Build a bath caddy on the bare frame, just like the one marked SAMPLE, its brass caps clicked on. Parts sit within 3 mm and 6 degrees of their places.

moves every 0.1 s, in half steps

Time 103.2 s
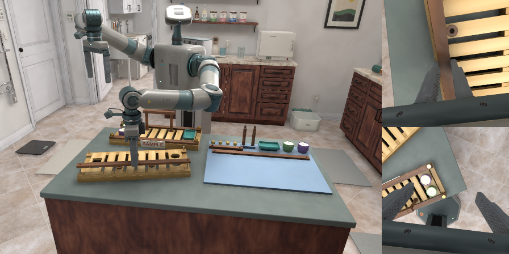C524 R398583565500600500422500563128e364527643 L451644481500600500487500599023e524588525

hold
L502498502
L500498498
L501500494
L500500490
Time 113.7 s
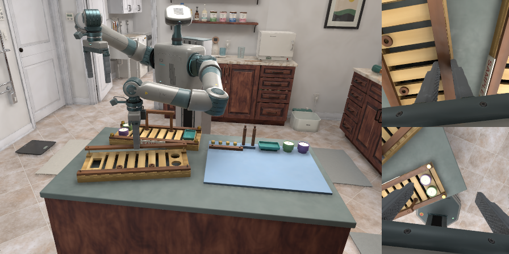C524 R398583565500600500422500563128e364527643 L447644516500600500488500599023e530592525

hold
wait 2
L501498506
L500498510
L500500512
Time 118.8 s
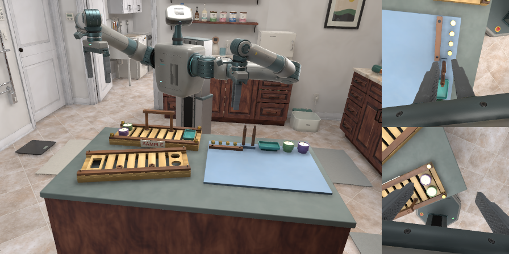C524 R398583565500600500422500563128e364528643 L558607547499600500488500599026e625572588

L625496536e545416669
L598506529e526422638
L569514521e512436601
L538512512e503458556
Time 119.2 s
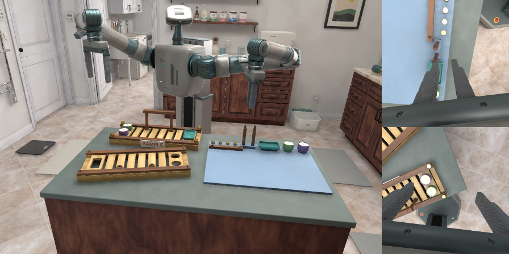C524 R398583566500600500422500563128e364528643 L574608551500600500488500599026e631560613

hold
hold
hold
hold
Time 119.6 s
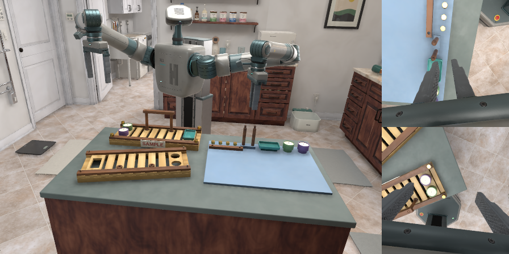C524 R397583565500600500422500563128e364528643 L578609552500600500488500599026e631557616

hold
hold
B503496499
B509487498
B517474496
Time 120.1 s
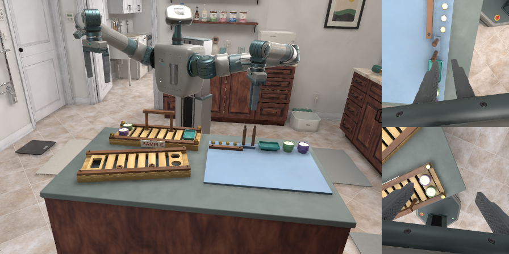C524 R396583566499600500422499563128e361528644 L576610552500600500488500599026e629557616

B525462494
B530454493
B532452493
L502500502 B530454493
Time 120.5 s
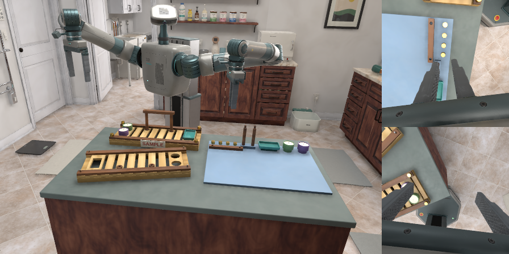C524 R370584570500600500424500564128e339528648 L550609553501600500490500599026e606557615

L510502502 B526460494
B520470495
B512483497
hold
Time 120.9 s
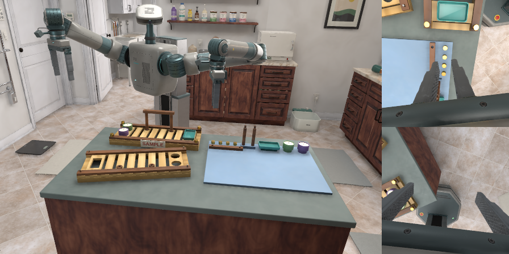C524 R353583573500600500424500565128e323528652 L532609554501600500491500600026e589557616

hold
hold
hold
hold
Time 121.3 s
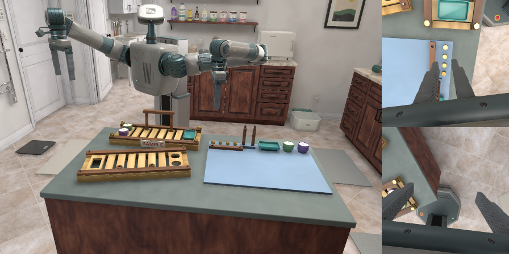C524 R355583573500600500424499565128e324528652 L534609553500600500491500600026e590557616

hold
hold
hold
hold
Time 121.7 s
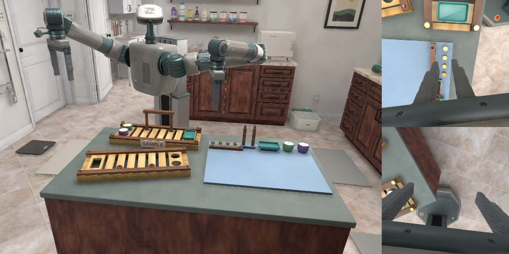C524 R353583573500600500424500566128e323528652 L533609553500600500491500600026e589557615

hold
hold
hold
E506498
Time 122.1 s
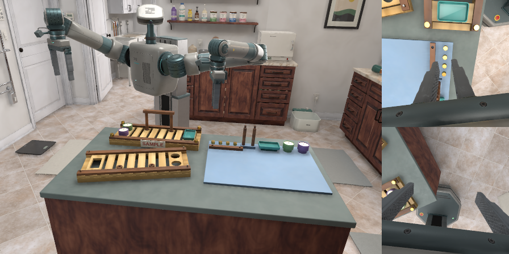C524 R354583573500600500424500565128e323528652 L533609553500600500491500600026e589557615

E522494
E539489
E544488
hold
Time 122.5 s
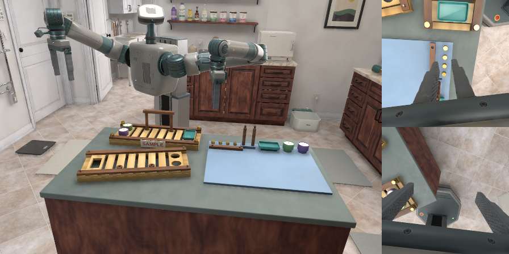C524 R354583573500600500424500565128e323528652 L533609553500600500491500600026e589557615

hold
hold
hold
hold
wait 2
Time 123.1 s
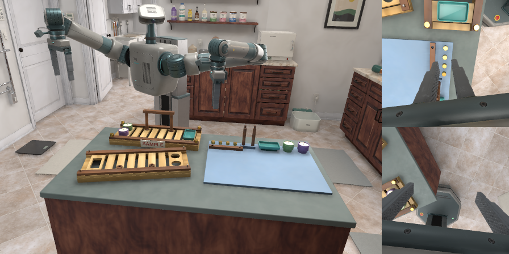C524 R354583573500600500424500565128e323528652 L533609553500600500491500600026e589557616

L501514503
L501536503
L501570503500498500500
L499600502500496500500
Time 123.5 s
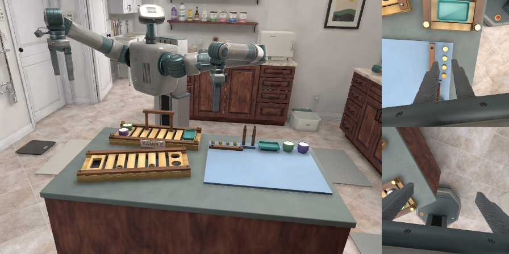C524 R354583573500600500424500565128e323528652 L533614553500600500491500600026e590558616

L499624502500494500500e504522499
L499634502498494499500e504526495
L499634502498494499500e502528488
L501624504498494499500e502522488
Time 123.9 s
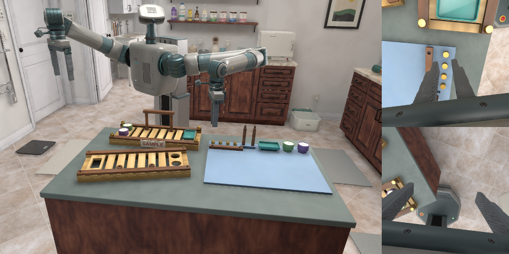C524 R354583573500600500424500565128e323528652 L533635553500600500488500599026e590561616

L501600504e502518488
L501574504
L499542504
L499520504
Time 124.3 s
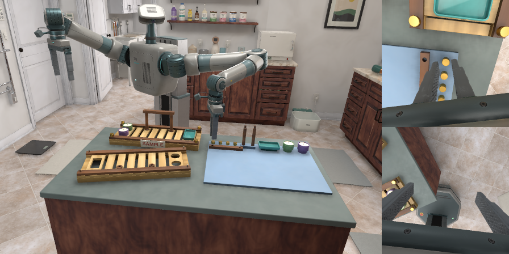C524 R354583573500600500424500565128e323528652 L533648553500600500486500599026e590564614

hold
hold
hold
L501510503
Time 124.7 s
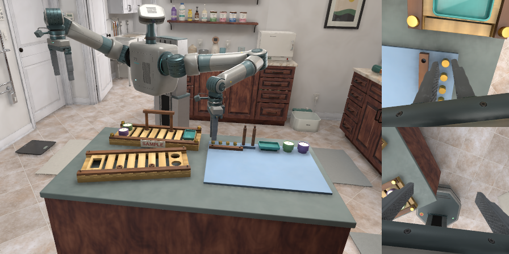C524 R354583573500600500424500565128e323528652 L533650553501600500486500599026e590564614

L501520503
L501528503
L501528503
L499522502
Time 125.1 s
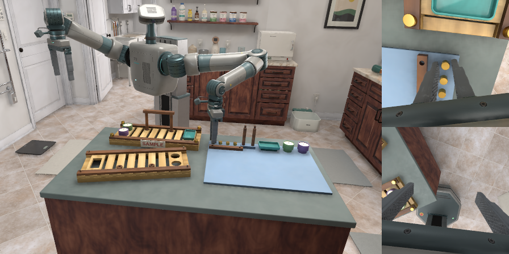C524 R354583573500600500424500565128e323528652 L534654553500600500486500599026e590564613

L499514502
hold
hold
hold
L501498503499500502474
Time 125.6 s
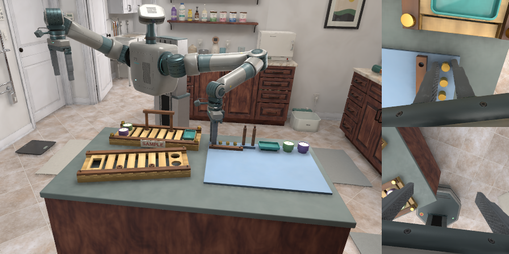C524 R354583573500600500424500565128e323528652 L533656553501600500486500599026e590564612

hold
hold
L499498502500500500500
L499494502
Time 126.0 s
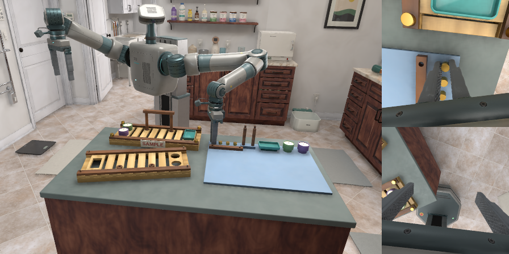C524 R354583573500600500424500565128e323528652 L534656553500600500486500599016e590564613

L497478501
L491458497e501502498
L472438477e495504473
L450428456e486512438
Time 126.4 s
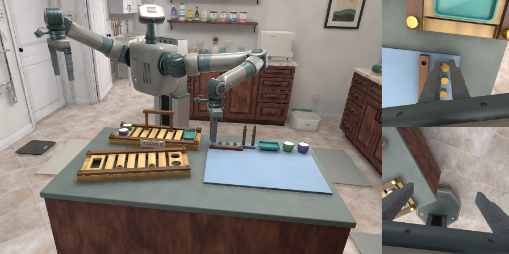C524 R354583573500600500424500565128e323528652 L532651552500600499486500599016e590564612

L426430435e472516396
L409438422e461522373
L398450416e449526360
L393460414e439534357
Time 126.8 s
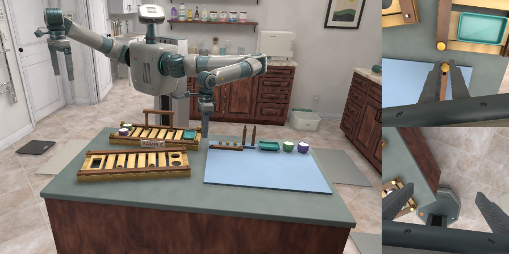C524 R354583573500600500424500565128e323528652 L520641540500600500486500599016e585567595

L388468415
L387472414
R501498504 L384476415
L381480416
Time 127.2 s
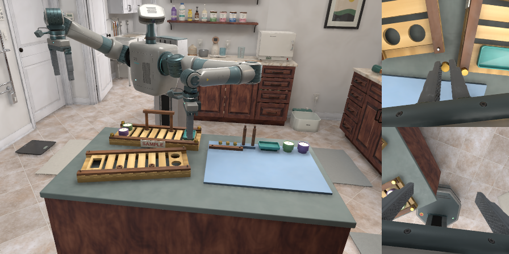C524 R354583573500600500424500565128e323528652 L502637526500600500486500599016e573573573

L381484418
L380486420
L379488424498502499500
L376490425
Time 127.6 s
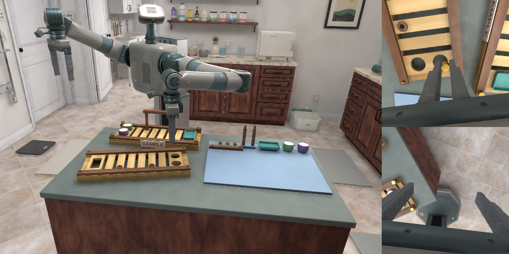C524 R354583573500600500424500565128e323527652 L483635513500600501486499599016e557579554

L375492427
L373494428e371522417
L372494430
L373496433
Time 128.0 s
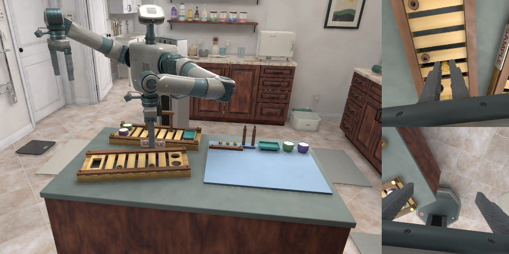C524 R354583573500600500424500565128e323528652 L463634501500600501487499599016e536583540

L371496434
L370500436
L369504438497500501500
L369506440
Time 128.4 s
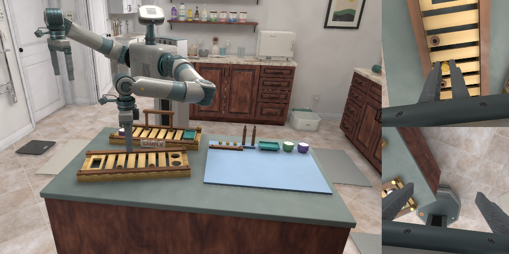C524 R354583573500600500424500565128e324528652 L442634490501600501487499599016e514585531

L368508441
L367508445
L368512448
L369516450
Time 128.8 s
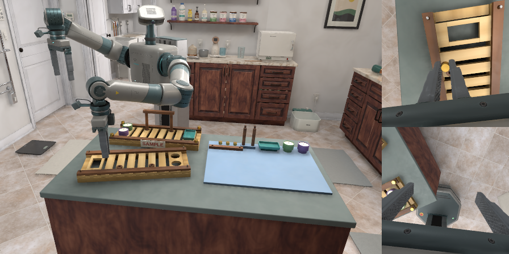C524 R354583573500600500424500565128e324528652 L421636481500600501487499599016e490585528

L374520454e337486509
L385524458496502501500
L411526470
L439528480
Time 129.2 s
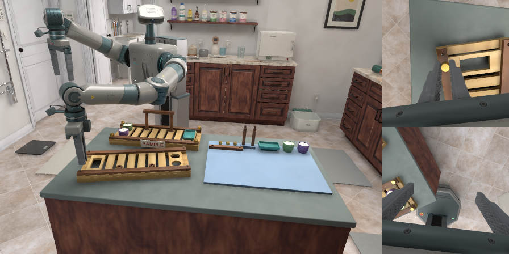C524 R354583573500600500424500565128e323527652 L402640474500600501487499599016e466583529

L468520488
hold
hold
hold
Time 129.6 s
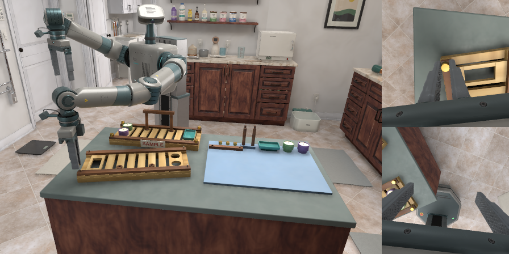C524 R354583573500600500424500565128e323527652 L398643472500600500488500599016e460583531

hold
hold
hold
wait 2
L502496507
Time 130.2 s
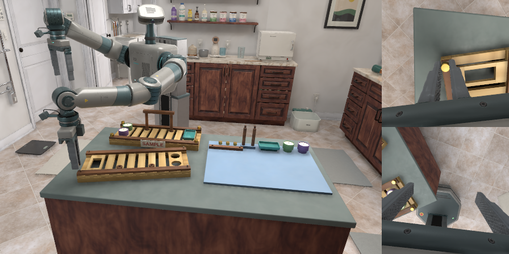C524 R354583573500600500424500565128e323527652 L398643472500600500488500599016e460583531

hold
hold
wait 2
L503498503
L507500505
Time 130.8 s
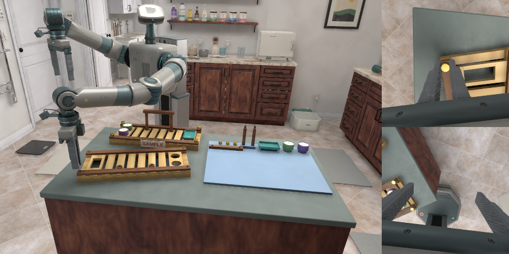C524 R354583573500600500424500565128e323527652 L398643472500600500488500599016e461583531

L511504506
L512504507
L512506507
L509506505
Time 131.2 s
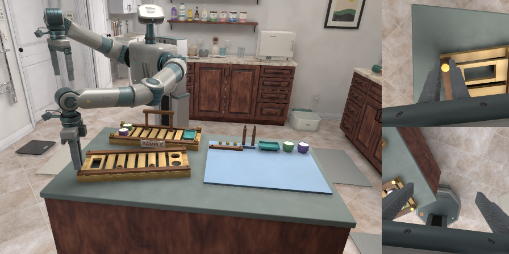C524 R354583573500600500424500565128e323527652 L400644472500600500488500599016e463584530

L504506506
L502506505
L501508504
L501510503
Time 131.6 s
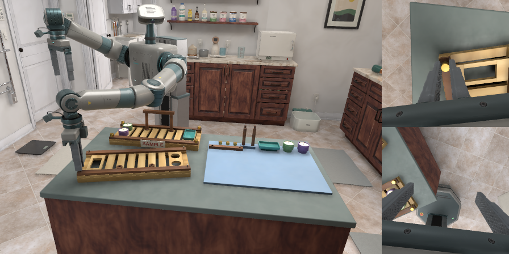C524 R354583573500600500424500565128e323527652 L400645473500600500488500599016e464586530

L501510503
L501510504
L501510504
L501510504
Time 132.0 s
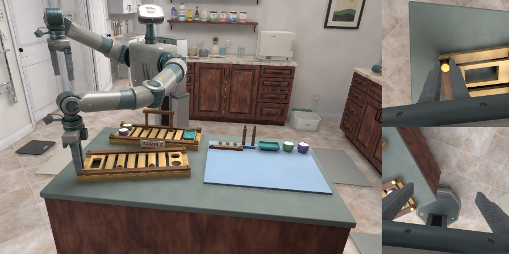C524 R354583573500600500424500565128e323527652 L400647473500600500488500599016e464587530

hold
L501506504
hold
L501508504
L501510503
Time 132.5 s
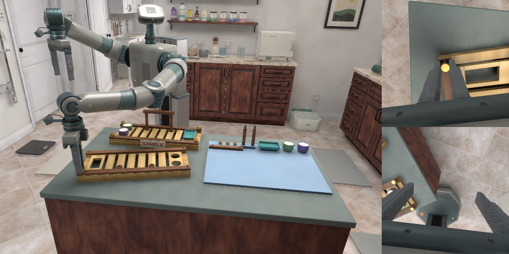C524 R354583573500600500424500565128e323527652 L400648473500600499488501599016e464587530

hold
L501512503
L501498503
hold
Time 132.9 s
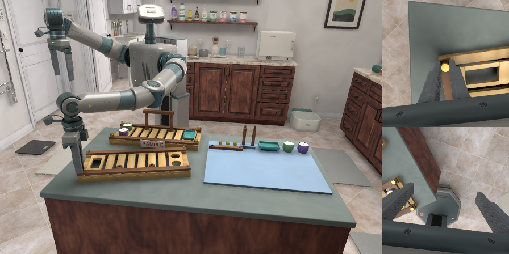C524 R354583573500600500424500565128e323527652 L400648473500600500488500599016e464587530

hold
hold
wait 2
L503496503
L503494503
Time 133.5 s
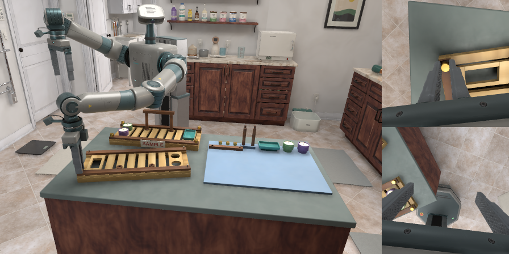C524 R354583573500600500424500565128e323527652 L400648473500600500488500599016e464587530

hold
hold
L501494503500500500510
L501494504500500500508
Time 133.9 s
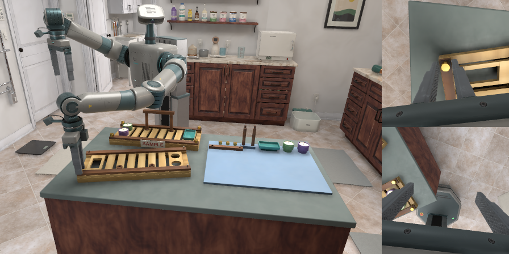C524 R354583573500600500424500565128e323527652 L401648472500600500488500599026e464587530

L501494504
hold
L501486504
L501466504
L516450514
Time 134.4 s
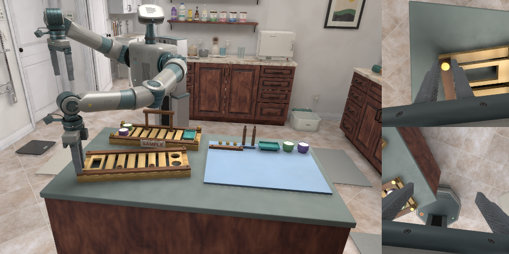C524 R354583573500600500424500565128e323527652 L401646472500600500488500599024e464586530

L547440530
L580446548
L607458562
L623472572e651508495
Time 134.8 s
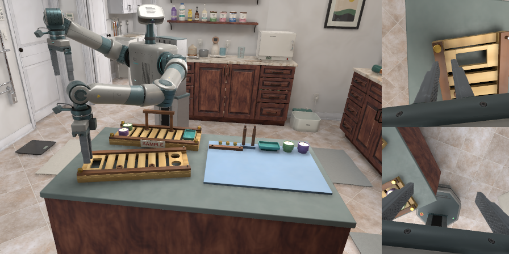C524 R354583573500600500424500565128e323527652 L410638478500600499488501599024e479585528

L628482576
L631488579503498499500
L631492579
L631494579
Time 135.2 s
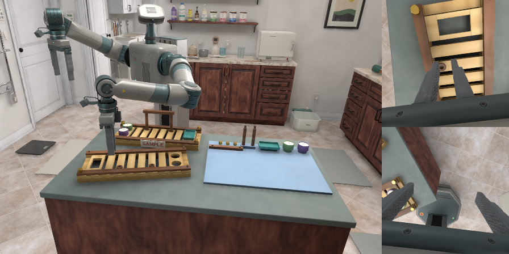C524 R354583573500600500424500565128e323527652 L428636488500600498487501599024e505587529

L631494577
L631498577
L631498577
L631500579
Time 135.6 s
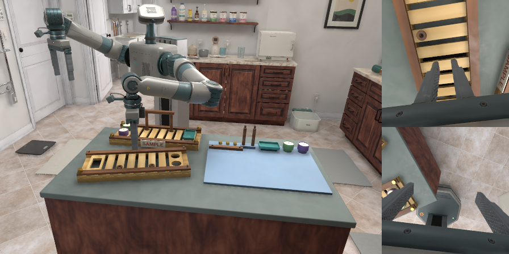C524 R354583573500600500424500565128e323527652 L451636501500600499487501599024e527586536

L631500578
L630502577
L630502577
L630504577
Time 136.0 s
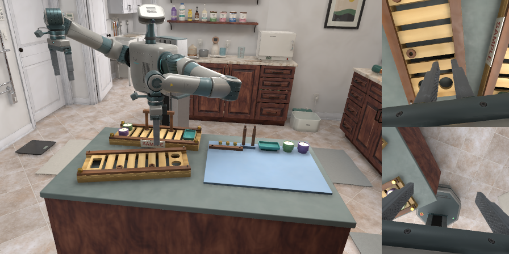C524 R354583573500600500424500565128e323527652 L469636511500600499487501599024e549582548

L631506579
L631506578503498499500
L630506577e603452614
L630508577e594454621
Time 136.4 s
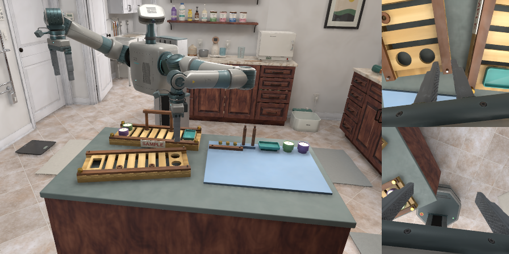C524 R354583573500600500424500565128e323528652 L490637523500600499486501599024e568574565

L628510576e589456630
L627514578e581456636
L628514576e572456641
L628516576e563458644
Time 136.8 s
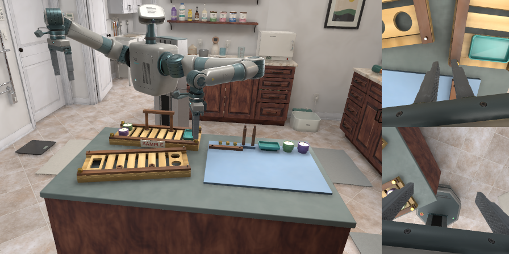C524 R354583573500600500424500565128e323528652 L513640536500600500486500599024e581567587

L628520576500498500500e553462647
L622524574e541468638
L613530569e531476626
L594534558e521482601
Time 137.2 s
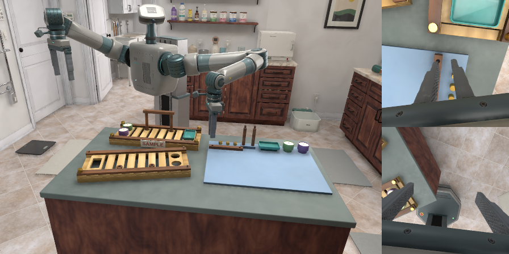C524 R354583573500600500424500565128e323528652 L533644547500600500485500599024e589561610

L570536542e513496569
L544528526e507498539
L522518515
hold
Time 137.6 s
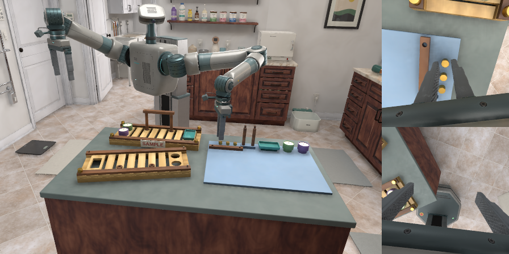C524 R354583573500600500424500565128e323528652 L542649553500600500485500599024e591561619

hold
hold
hold
L502510501
L503522499
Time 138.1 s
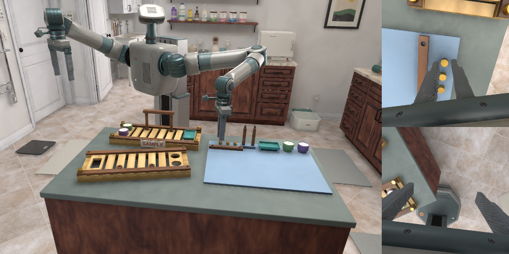C524 R354583573500600500424500565128e323528652 L542650553500600500485500599024e591560620

L503530499
L500530500
L499522502
L499514504
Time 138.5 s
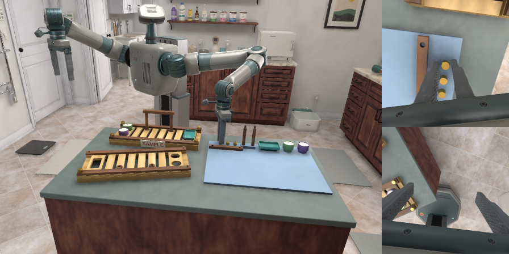C524 R354583573500600500424500565128e323528652 L543655552500600500485500599024e591561618

hold
hold
hold
L501498503500500500475
